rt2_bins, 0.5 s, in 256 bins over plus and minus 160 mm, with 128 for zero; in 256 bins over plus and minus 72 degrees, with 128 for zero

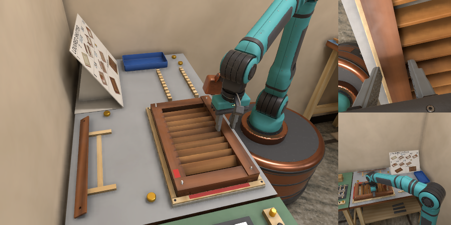R 497 384 61, 0 0 -100, 100 9 0, 42. Camera 793 966 607, -13 -77 -62, -99 16 2

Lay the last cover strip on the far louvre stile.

0 188 131 143 128 128 128 158
